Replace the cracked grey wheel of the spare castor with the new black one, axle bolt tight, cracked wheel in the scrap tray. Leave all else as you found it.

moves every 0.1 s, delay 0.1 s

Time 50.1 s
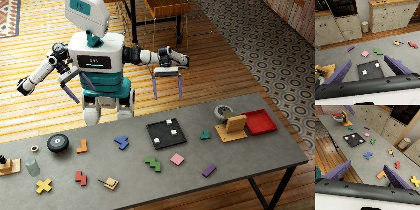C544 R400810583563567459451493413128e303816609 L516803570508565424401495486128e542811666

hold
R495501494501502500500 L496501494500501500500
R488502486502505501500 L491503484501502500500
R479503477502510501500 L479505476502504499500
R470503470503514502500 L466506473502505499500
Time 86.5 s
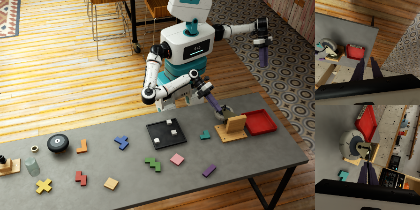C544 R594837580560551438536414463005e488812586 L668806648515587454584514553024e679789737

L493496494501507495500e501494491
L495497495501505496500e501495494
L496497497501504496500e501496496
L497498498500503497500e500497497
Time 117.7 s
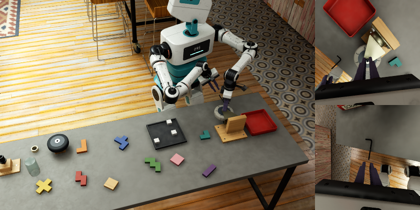C544 R602861654548587514417550476016e521813589 L604847593500600499478499402012e644782657

L500500501500488500500
hold
L500500500500504500500
L499500500501526500500
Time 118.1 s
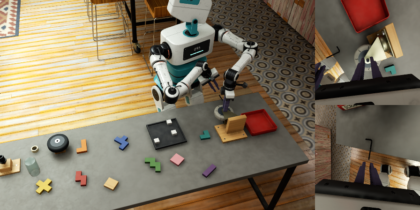C544 R602861654548587514417550476016e521813589 L605847593500600499497499400021e644781657

L499500500501548500500
L500500500500557500500
L501500500500558500500
L501500500500559500500
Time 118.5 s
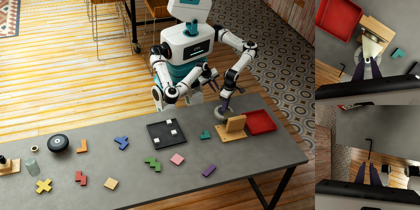C544 R602861654548587514417550476016e521813589 L604847593500600500425500433021e644782657

L500500499500559500500
L500500500500559500500
L500500500500559500500
L500500500500558500500
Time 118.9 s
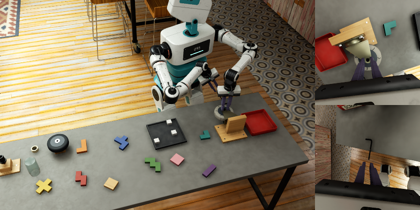C544 R602861654548587514417550476016e521813589 L604847593500600500402500517021e644784657

L500500500500558500500
L500500500500559500500
L500500500500559500500
L500500500500559500500
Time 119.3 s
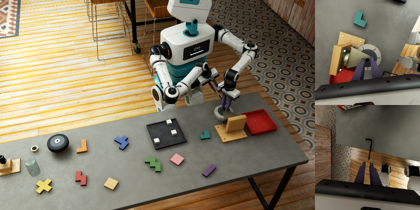C544 R602861654548587514417550476016e521813589 L604847593500600500452500588021e644784657

L500500500500559500500
L500500500500558500500
L500500500500558500500
L500500500500559500500
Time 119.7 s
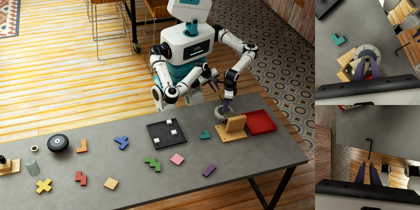C544 R602861654548587514417550476016e521813589 L604847593500600500527500596021e644785657

L500500500500559499500
L500500500500559499500
L500500500500559500500
L500500500500558500500
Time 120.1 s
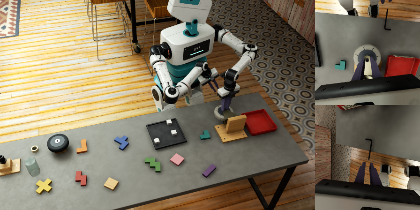C544 R602861654548587514417550476016e521813589 L604847593500600500593500538021e644786657

L500501500500554500500
L500501500500534499500
L500500500500512499500
hold
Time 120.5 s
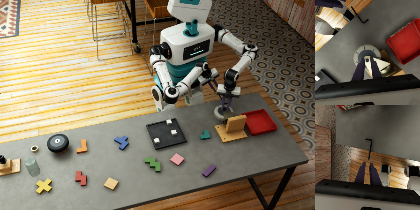C544 R602861654548587514417550476016e521813589 L604847593500600499597499475021e644786657

hold
L500500500500500500488
hold
hold
hold
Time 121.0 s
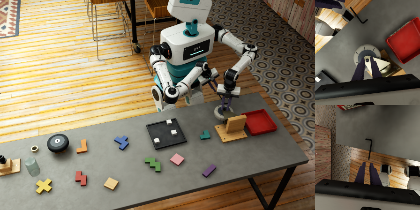C544 R602861654548587514417550476016e521813589 L604847593500600499597499475012e644786657

L501500500500499501496
hold
L500500500500496500500
L500500500500475500500
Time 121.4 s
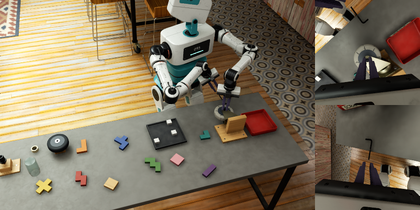C544 R602861654548587514417550476016e521813589 L604847593500600499598500478010e644786657

L501500500500453500500
L501500500500444500500
L501500500500442500500
L501500500500441500500
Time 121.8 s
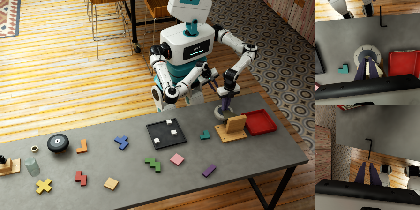C544 R602861654548587514417550476016e521813589 L604847593500600499590500544010e644786657

L501500500500441500500
L501500500500441501500
L501500500500441501500
L502500500500441500500
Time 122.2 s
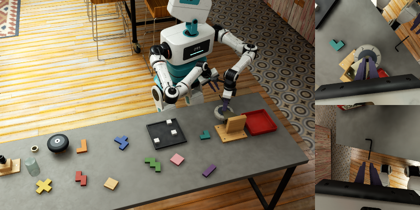C544 R602861654548587514417550476016e521813589 L604847593500600500521500598010e644785657

L502500501500441500500
L502500501500441500500
L502500501500441500500
L501500501500441500500
